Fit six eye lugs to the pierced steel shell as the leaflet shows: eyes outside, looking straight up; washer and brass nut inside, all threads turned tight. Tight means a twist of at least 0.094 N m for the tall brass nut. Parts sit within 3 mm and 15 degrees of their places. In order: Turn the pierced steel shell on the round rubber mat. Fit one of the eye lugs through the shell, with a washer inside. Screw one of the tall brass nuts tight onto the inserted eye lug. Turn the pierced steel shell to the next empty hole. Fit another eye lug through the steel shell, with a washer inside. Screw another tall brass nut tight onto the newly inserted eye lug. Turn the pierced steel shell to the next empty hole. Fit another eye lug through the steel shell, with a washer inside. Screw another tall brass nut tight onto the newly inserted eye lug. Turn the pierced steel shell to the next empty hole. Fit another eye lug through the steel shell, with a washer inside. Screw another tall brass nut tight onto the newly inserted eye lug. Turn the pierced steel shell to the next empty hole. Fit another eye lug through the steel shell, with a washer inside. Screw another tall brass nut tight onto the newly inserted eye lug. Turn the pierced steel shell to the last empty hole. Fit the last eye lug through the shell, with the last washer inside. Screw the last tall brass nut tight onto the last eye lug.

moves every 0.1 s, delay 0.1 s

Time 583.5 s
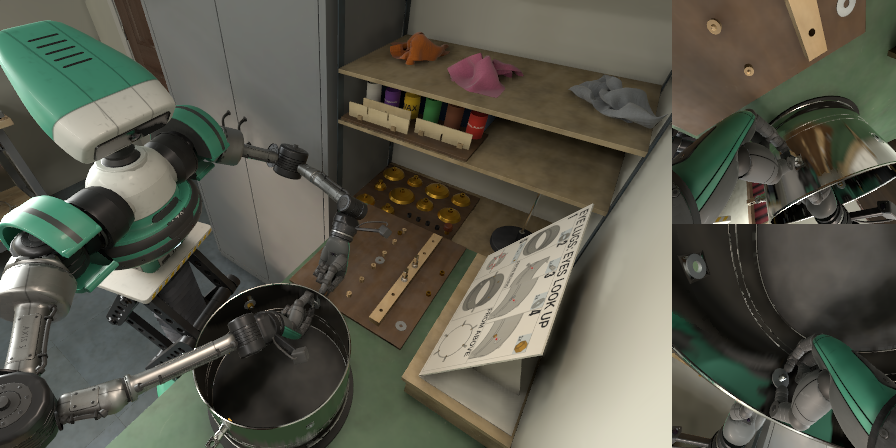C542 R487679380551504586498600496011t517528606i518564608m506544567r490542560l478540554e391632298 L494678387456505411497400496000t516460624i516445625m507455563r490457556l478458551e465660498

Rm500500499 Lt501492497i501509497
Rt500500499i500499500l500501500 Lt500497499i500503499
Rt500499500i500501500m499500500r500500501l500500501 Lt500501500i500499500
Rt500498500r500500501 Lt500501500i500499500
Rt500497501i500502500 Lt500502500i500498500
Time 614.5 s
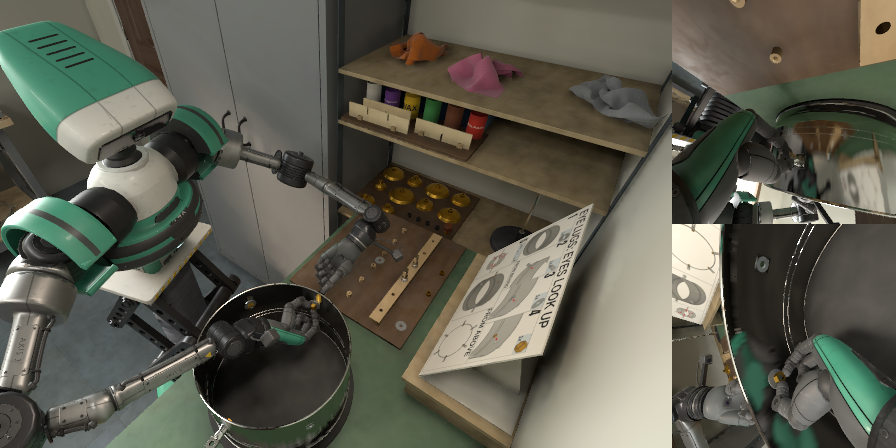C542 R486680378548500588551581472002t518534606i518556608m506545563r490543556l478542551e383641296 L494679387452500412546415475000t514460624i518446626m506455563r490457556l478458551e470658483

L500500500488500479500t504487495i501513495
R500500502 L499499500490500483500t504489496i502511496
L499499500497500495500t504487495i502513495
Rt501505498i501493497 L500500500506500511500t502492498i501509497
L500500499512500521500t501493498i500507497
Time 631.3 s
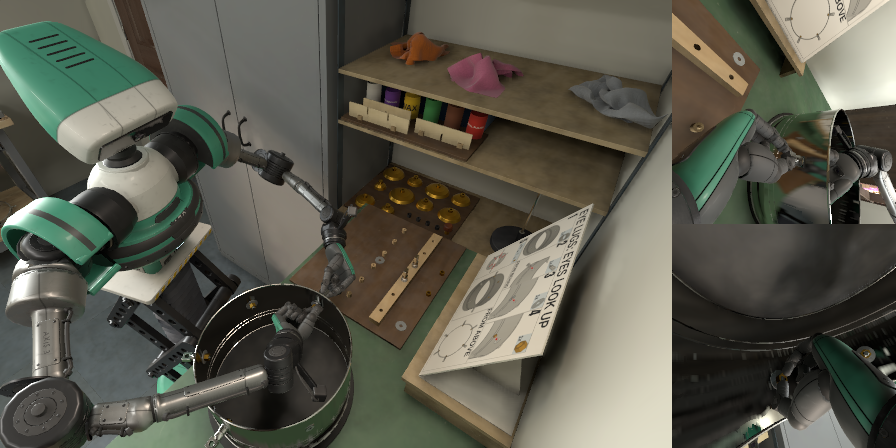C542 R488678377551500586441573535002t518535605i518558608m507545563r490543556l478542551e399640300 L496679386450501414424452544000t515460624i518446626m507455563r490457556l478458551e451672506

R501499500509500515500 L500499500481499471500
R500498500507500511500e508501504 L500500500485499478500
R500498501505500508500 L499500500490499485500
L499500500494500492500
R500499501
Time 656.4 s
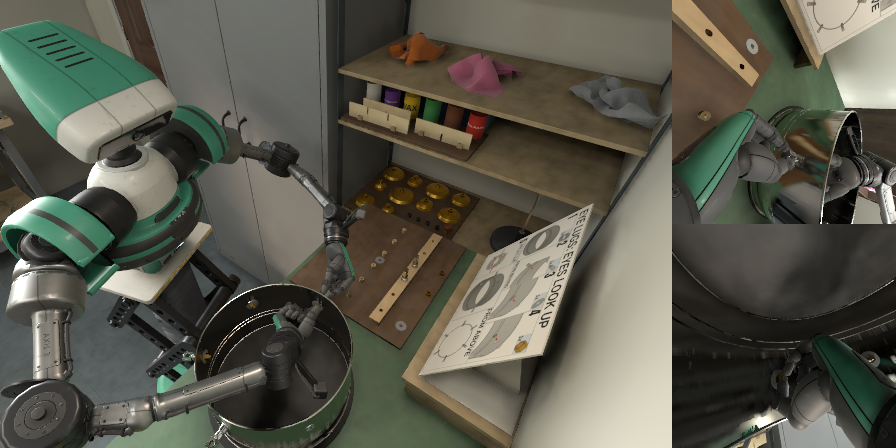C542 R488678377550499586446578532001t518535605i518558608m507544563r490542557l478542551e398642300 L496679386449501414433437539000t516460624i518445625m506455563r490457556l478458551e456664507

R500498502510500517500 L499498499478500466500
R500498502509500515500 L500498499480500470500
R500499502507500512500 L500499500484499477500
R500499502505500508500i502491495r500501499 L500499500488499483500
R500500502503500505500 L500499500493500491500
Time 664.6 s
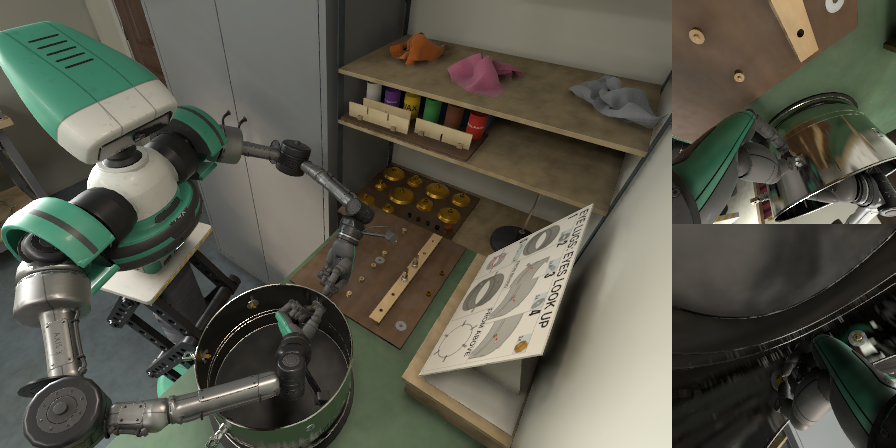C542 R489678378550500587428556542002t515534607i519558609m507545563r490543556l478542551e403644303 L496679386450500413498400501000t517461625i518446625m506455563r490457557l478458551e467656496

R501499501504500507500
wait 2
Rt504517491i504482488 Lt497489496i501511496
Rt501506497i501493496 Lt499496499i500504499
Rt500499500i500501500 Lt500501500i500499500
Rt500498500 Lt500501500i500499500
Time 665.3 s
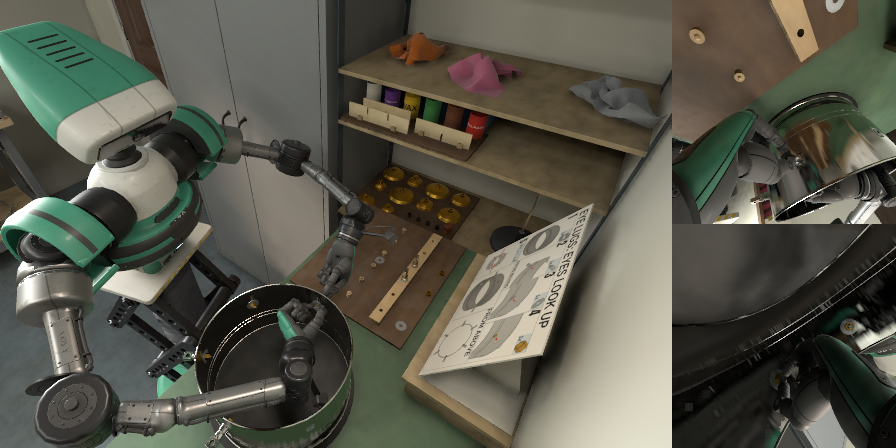C542 R489677378550499587422544545002t516534607i518557609m507545563r490543556l478542551e405644304 L496679386450500413498400501000t517461624i518445626m506455563r490457556l478458551e467656496

R501500501t500497500i500502500 Lt499502500i500498500
Rt500497500i500503500 Lt499502500i500498500
Rt500495500i499508500m500499502r500499501l500499501 Lt499506500i499495500m500500502r500501501l500501501
Rt500492500i498512499m500499506r500500503 Lt499511500i499488499m500499504r500500503l500501504
Rt501495501i499510499m500498507r500498506l501498505 Lt499509500i498490500m500500505r500501504l500501503
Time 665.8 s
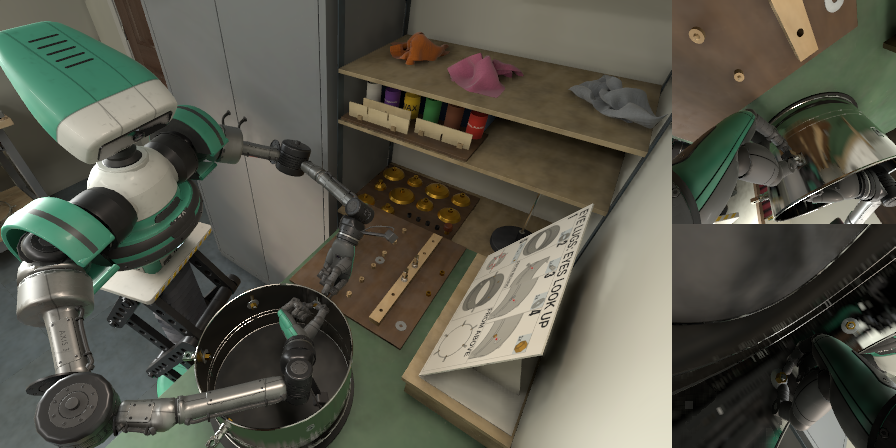C542 R489677378550499587422544545008t516530606i518562609m507545563r490543556l478542551e406644304 L496679386450500413498400501001t517465625i517442626m506455563r490457556l478459551e467656496

Rt501498500i500503499m500499507r500499503l500499503 Lm500501507r500503505l501501506
Rm500500506r500497504l501499506 Lt499502500i499499500m500502505r500503504
Ri500498500r500498504 Lm500501504r500502504l501501504
Rl501499504 Lm500500502r500500502
R499499498499500498500 L502500503m500500502r500500502
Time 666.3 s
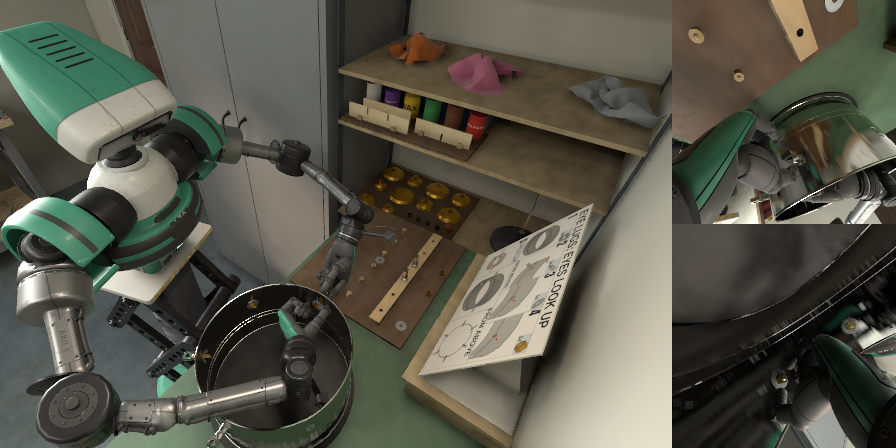C542 R489678378550500587422544545016t517525606i517569608m507543573r490540563l479539558e406644304 L496679386450500413498400501014t515474625i516432625m506457572r490460563l479461558e467656496

R497499496497500495500r500501501l500500501 L503500506m500500502r500500502e500496504
R496497493494501490500r500501501 L505499510500501499500
R495495492491500486500 L507498512500502498500
R494492489489500481500r500500501 L508497513500505495500
R494490488487500478500 L508494512499508491500
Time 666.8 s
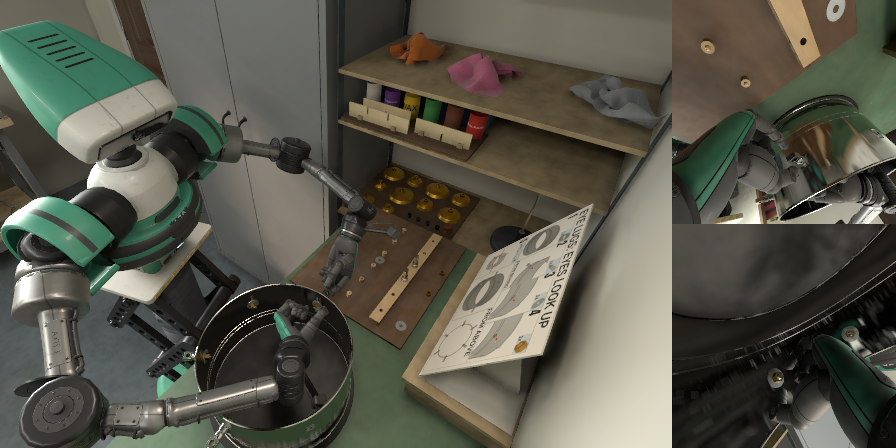C542 R488677375550500586429557541016t517525606i517569608m507543574r490540565l479539560e402642302 L498679389449501414497400501015t515474625i516432625m506457574r490460566l479461559e467654497

R493487487486500476500 L507491508499512486500
R493486487485500475500 L505488505498516483500
R493486487485500475500 L503486501498518480500
R492485488485500475500 L502485500498519478500
R491484490485500475500 L501484499499520478500
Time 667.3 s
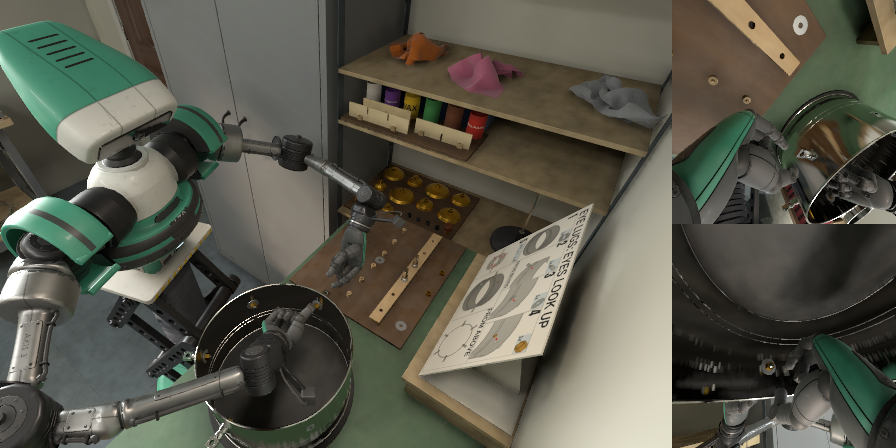C542 R484670368550499586466592521016t517525606i517569608m507543574r490540566l479539560e386635295 L500674394431517430469405508015t515474625i516432625m506457574r490460566l479461559e470649494

R491485491485500476500 L500484499499521478500
R490485491484499477500 L500484499498521478500
R490484491483497479500 L500484499498520478500
R490484492482494482500 L500484500498520478500
R490484492480492485500 L499484499497521478500e504486497
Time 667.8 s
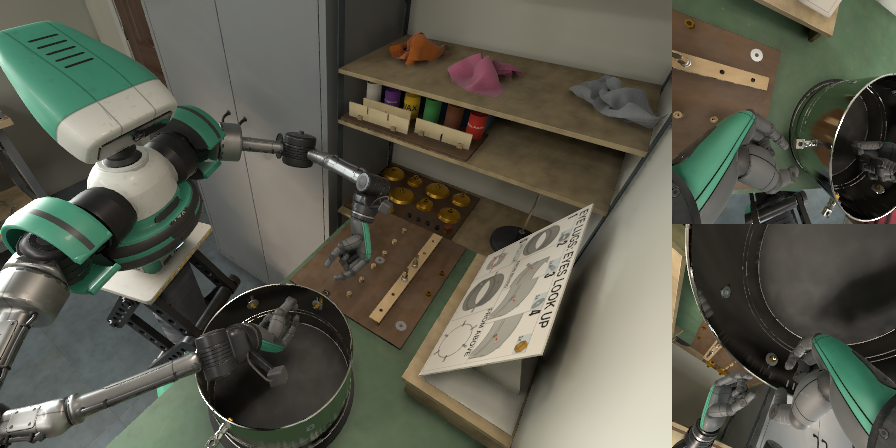C542 R479663364549502587504600495016t517525606i517569608m507543574r490540566l479539560e375632293 L500667394422543455443422525015t515474625i516432625m506457574r490460566l479461559e473644490

R490485491478491488500 L498484499497521479500
R491487489477489491500 L499485499496521480500
R491489488475488494500 L498487497496522481500
R490492488475487495500 L499488495495523481500
R489494488475487494500 L499490492495523481500
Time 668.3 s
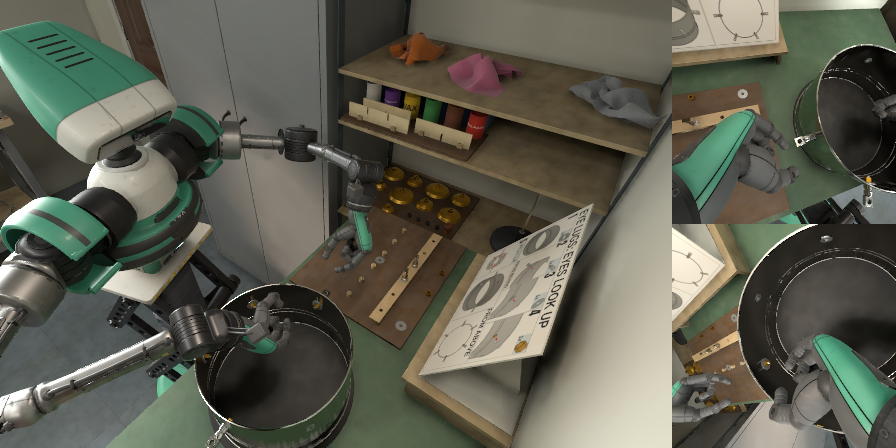C542 R474657359536529589528588461016t517525606i517569608m507543574r490540566l479539560e370628293 L500661395431569480433448553015t515474625i516432625m506457574r490460566l479461559e475639488

R489497487476486494500 L498492490495523482500
R488498487477485494500 L497494488495523482500
R489498487479483493500 L497495486494523482500
R489498486481481492500 L497496486494523481500
R489499486482479493500 L497497487494523481500
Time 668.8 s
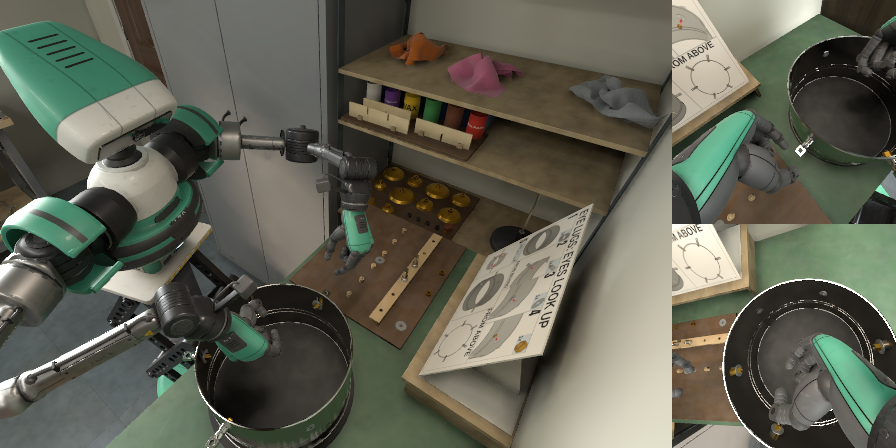C542 R467657351519561577551561439016t517525606i517569608m507543574r490540566l479539560e368626293 L500658390453588498449475582015t515474625i516432625m506457574r490460566l479461559e476637483

R488500486483477493500 L497497487495523482500e501497494
R489500487485477493500 L497497487495523482500e501497494
R489499487485476492500 L497497487495524483500e501499493
R488499487485476492500 L497498487495525484500e501500492
R488500487485476493500 L498498488495525486500e501501490
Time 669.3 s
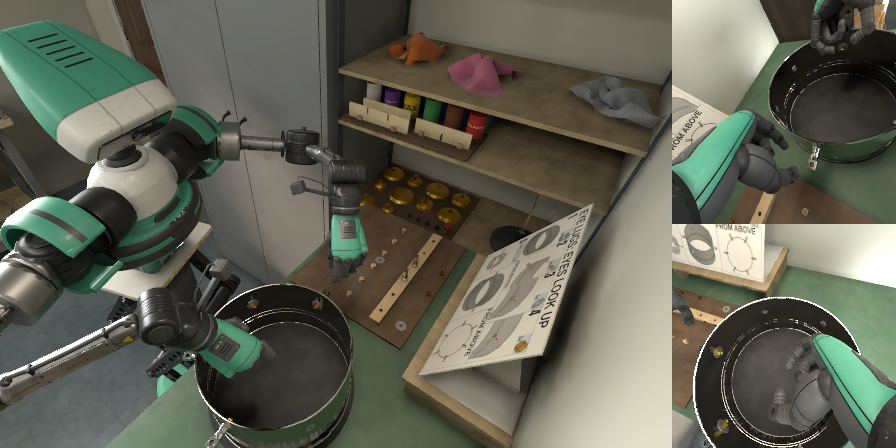C542 R461657343501580560581535452016t517525606i517569608m507543574r490540566l479539560e362625294 L500656383485599503483495598015t515474625i516432625m506457574r490460566l479461559e477636479

R488500487485476493500 L498497488495526488500
R488500488485476493500 L498498488495528491500
R487500488485476493500 L499497488496529494500
R487500488485476493500 L500498488497529495500
R487500487485476492500 L500498488498529495500
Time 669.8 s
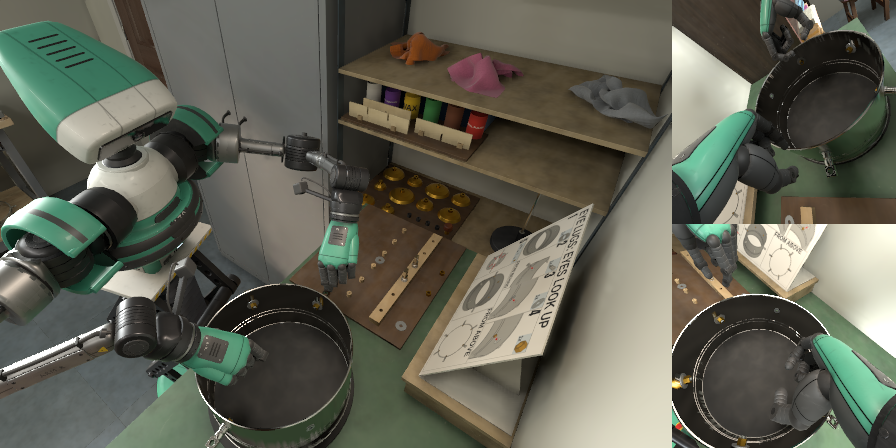C542 R454658336492594535598513485016t517525606i517569608m507543574r490540566l479539560e354624295 L500655377505600496531502595015t515474625i516432625m506457574r490460566l479461559e477637472

R487500487485476492500 L500500489498528495500
R486500487485476493500e483501505 L499502489497526495500
R486500487486475493500e483502505 L499506491498521496500
R486501488487475493500e483503506 L500508494499516497500
R487503488488476494500 L500507496499511498500
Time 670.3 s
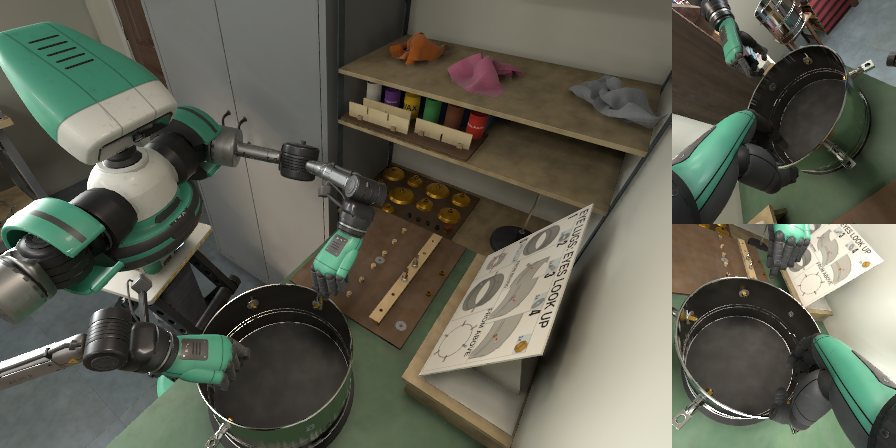C542 R448658328497600506596501526016t517525606i517569608m507543574r490540566l479539560e345624298 L500657370510599488571501571015t515474625i516432625m506457574r490460566l479461559e476635458

R487507489490478495500 L500508498499506499500
R490508490492482496500 L500505500
R493509493494486497500
R496509496497491499500
R497508497498495500500
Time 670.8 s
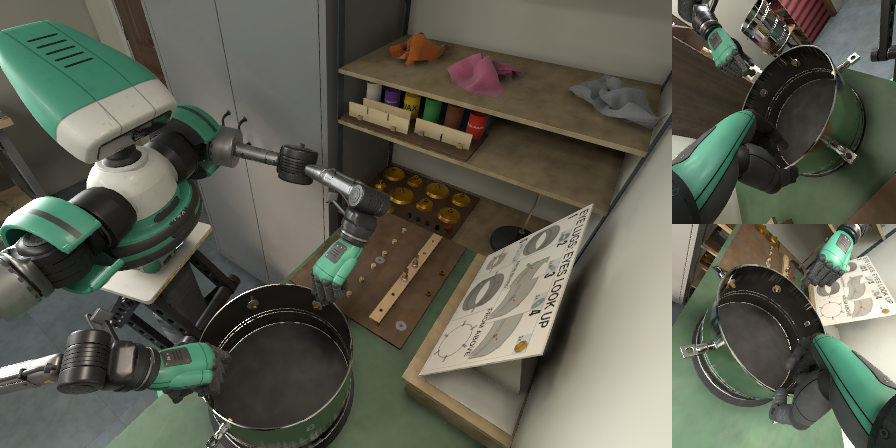C542 R443661322508599490581499558016t517525606i517569608m507543574r490540566l479539560e338624301 L500659369511598486578500563015t515474625i516432625m506457574r490460566l479461559e475635456

R499505499499498500500
R499502500
hold
hold
hold
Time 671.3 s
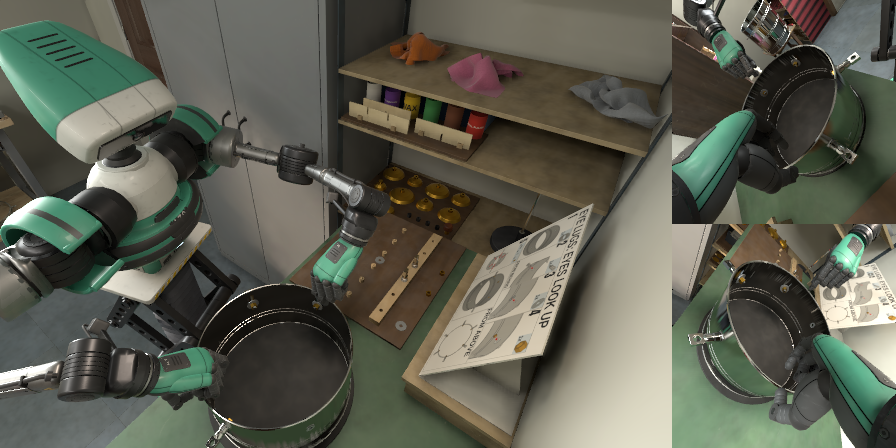C542 R442664321509599489578500562016t517525606i517569608m507543574r490540566l479539560e338624301 L500659369511598486578500563015t515474625i516432625m506457574r490460566l479461559e475635456

hold
R500504499500499500500t501505500i501495500 L501503499t500494500i500504500
R499509497 L503508498500501499500
R499516497i501495500 L503515498t500494500i500505500
R499519497i500495500 L502518499t500494500i500505500
R499518499t500501500i500495500 L501517499t500495500i500505500
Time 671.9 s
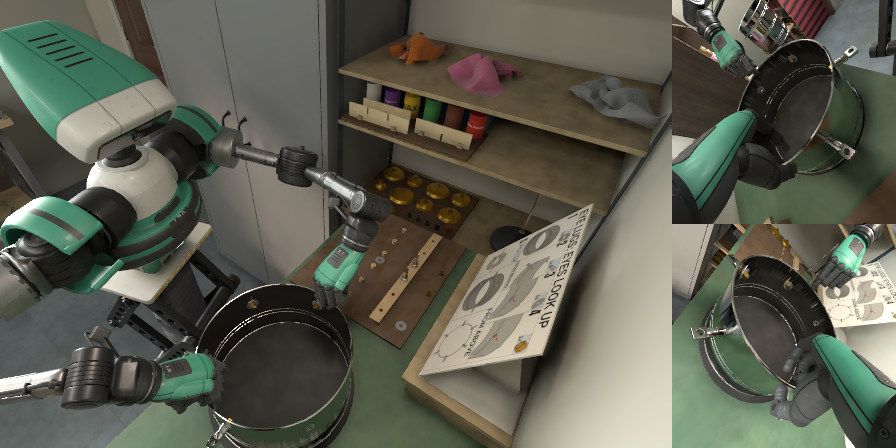C542 R442668320509599489578500563008t518530606i518563608m507543574r490540566l479539560e337624301 L501664369511598486578500562006t515468625i516437625m506457574r490460566l479461559e475636455

R499513500t500502500i500495500 L500512500t500494500i500505500
R500507500t500503500i501495500 Lt500494500i501505500
Rt500504500i501495500 Lt500494500i501505500
R499502500t500504500i501495500 Lt500495499i501505500
R499501500t500503500i500495500 Lt500498499i500505500
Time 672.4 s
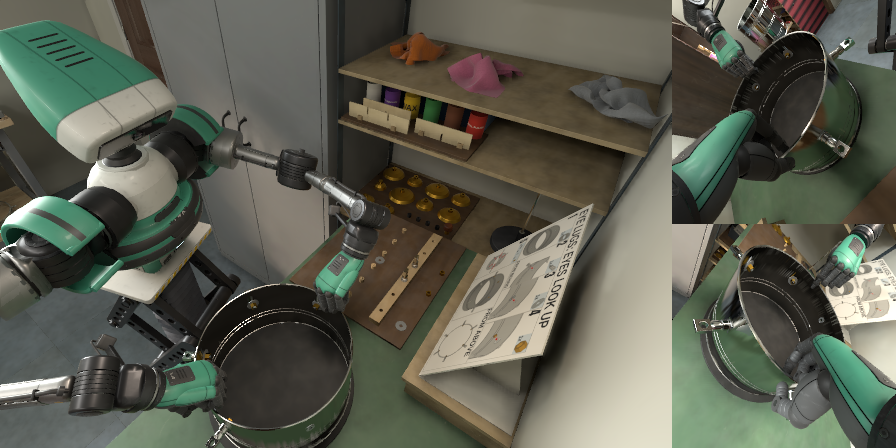C542 R442673320509599489578500563001t518534607i519556608m507543572r490540566l479539560e337624302 L501668369512598486578500562000t515460625i516444626m506457574r490460566l479461559e475639455

Rt500503500 Lt501487495i502512495m500500499r500499499
Rt500503500i500500499 Lt503474488i505524487m500500497r500500497l500500498
Rt500503500i500500499 Lt504465481i507532480
Rt500504499 Lm500500497r500500497l501500497
Rt501503498i501496498 Lm500500497r500500497
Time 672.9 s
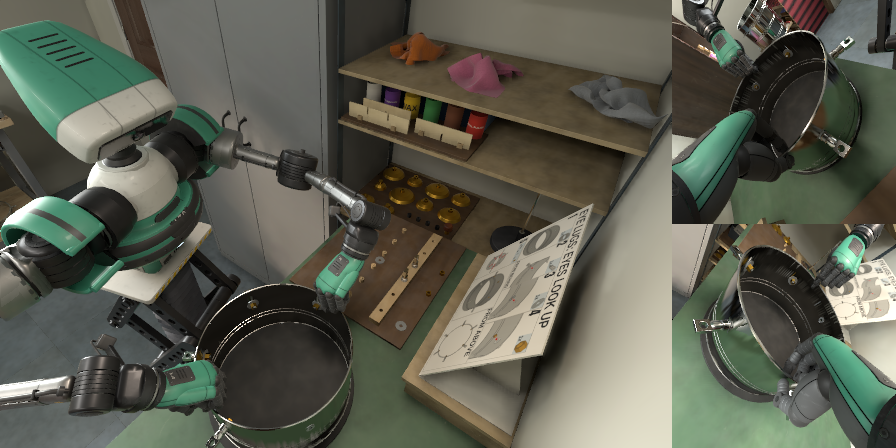C542 R442673320509599489578500563000t518538607i519554608m507543572r490540566l479539560e337624302 L501668369512598486578500562000t516458624i516446625m506457571r490460563l479461557e475639455

Rt501509494i502489494m499500499r500501498l500500498 Lm500500497l501499498
Rt502516489i503484489m500500497r500500497l501500497 L499498500m500500497r500500497l500500498
Rt502517488i503482487m500500497r500500497 L498497500
Rt503518488i503482487m500500497r500500497l501501497 Lm500500497r500499497l500500498
Rm500500497r500500497
Rm500500497r500500497l500500498 Lm500500497r500499498l500499498
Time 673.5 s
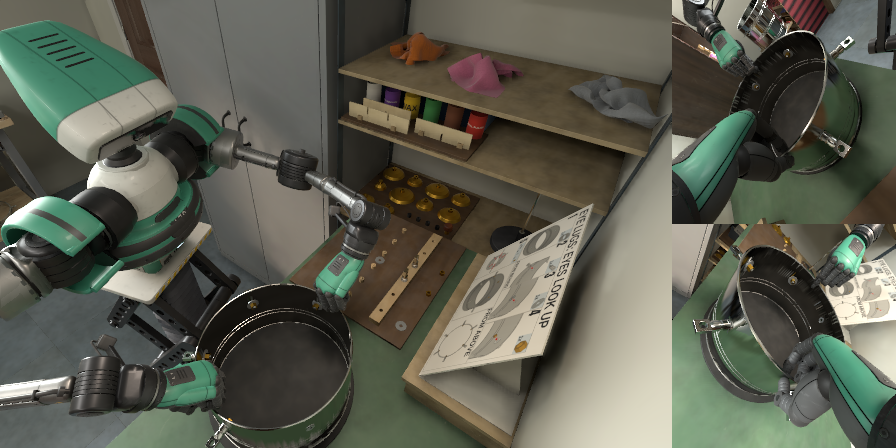C542 R442673320509599489578500563000t517539606i520553608m506544569r490540563l479539556e337624302 L501668369511598486578500562000t516458624i516446625m506456567r490460559l479461554e475639456

Rm500500497r500500497l500500498
L499496499
R499498500m500500497r500501497l500501498 L499495499t503467482m500499498r500499499l500499499
R499496500 L499493500
R500494500t503516489i504484488m500501498l500501498 L499492500
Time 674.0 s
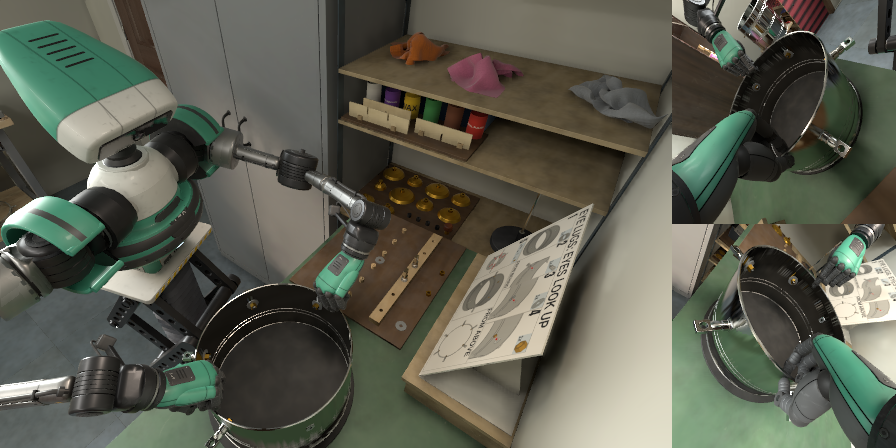C542 R442673320509599489578500563000t517539606i519553608m506544565r490540559l479540553e337624302 L501668368511598486578500562000t516458624i516446625m506456564r490459557l478459552e475639455

R501492499500499500500t503517488i504483487r500501499 L498491502500499500500r499498499l500499499
R502492498500497500500t503518487i504482486l500501499 L496492505500497500500
R505493495499494500500r499501499 L493494508500493500500
R508495492499490500500t503518488r499501499 L490494511500490500500e504504523
R511495489500487500500 L487495513500487500500e503505529
